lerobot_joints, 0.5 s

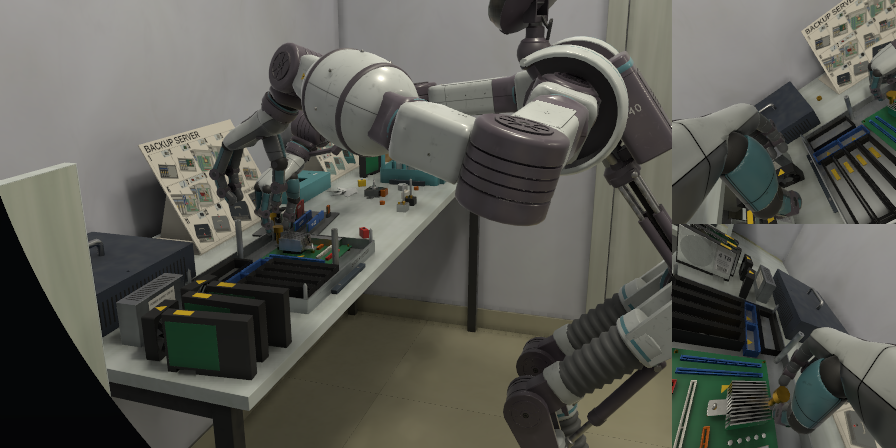R joints 115 27 -88 103 68 -52 21, 718 146 854, 5 4 -100, 50 86 6, 15, tips 19 33 153, 27 82 155, 9 55 87. L joints 144 93 -96 127 77 -71 35, 590 459 1016, 1 0 -100, -100 1 -1, 63, tips 22 -17 153, 30 -99 154, 6 -100 154. Torso joints 337. Base. Camera -32 1528 1325, 38 -88 -29, -92 -39 -4
{"right_j1.pos": 114.8, "right_j2.pos": 26.5, "right_j3.pos": -88.1, "right_j4.pos": 102.8, "right_j5.pos": 67.5, "right_j6.pos": -51.8, "right_j7.pos": 21.0, "right_grip.pos": 12, "right_thumb_x.pos": 18.7, "right_thumb_y.pos": 33.4, "right_thumb_z.pos": 153.1, "right_index_x.pos": 26.6, "right_index_y.pos": 81.7, "right_index_z.pos": 155.0, "right_middle_x.pos": 8.8, "right_middle_y.pos": 55.4, "right_middle_z.pos": 86.6, "left_j1.pos": 143.8, "left_j2.pos": 93.5, "left_j3.pos": -96.1, "left_j4.pos": 126.5, "left_j5.pos": 76.8, "left_j6.pos": -70.9, "left_j7.pos": 34.8, "left_grip.pos": 53, "left_thumb_x.pos": 21.5, "left_thumb_y.pos": -16.5, "left_thumb_z.pos": 153.1, "left_index_x.pos": 30.2, "left_index_y.pos": -99.3, "left_index_z.pos": 154.4, "left_middle_x.pos": 5.7, "left_middle_y.pos": -99.6, "left_middle_z.pos": 154.1, "t1.pos": 337.4, "forward.pos": 0.0, "left.pos": 0.0, "turn_left.pos": 0.0}

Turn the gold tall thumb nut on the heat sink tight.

{"right_j1.pos": 114.8, "right_j2.pos": 26.5, "right_j3.pos": -88.1, "right_j4.pos": 102.8, "right_j5.pos": 67.5, "right_j6.pos": -51.8, "right_j7.pos": 21.0, "right_grip.pos": 0, "right_thumb_x.pos": 8.5, "right_thumb_y.pos": 49.3, "right_thumb_z.pos": 152.9, "right_index_x.pos": 36.8, "right_index_y.pos": 66.0, "right_index_z.pos": 153.7, "right_middle_x.pos": 8.8, "right_middle_y.pos": 55.3, "right_middle_z.pos": 85.8, "left_j1.pos": 143.8, "left_j2.pos": 93.5, "left_j3.pos": -96.1, "left_j4.pos": 126.5, "left_j5.pos": 76.8, "left_j6.pos": -70.9, "left_j7.pos": 34.8, "left_grip.pos": 53, "left_thumb_x.pos": 21.4, "left_thumb_y.pos": -16.6, "left_thumb_z.pos": 153.1, "left_index_x.pos": 30.6, "left_index_y.pos": -98.7, "left_index_z.pos": 154.4, "left_middle_x.pos": 5.7, "left_middle_y.pos": -99.7, "left_middle_z.pos": 154.1, "t1.pos": 337.4, "forward.pos": 0.2, "left.pos": -0.2, "turn_left.pos": 0.0}
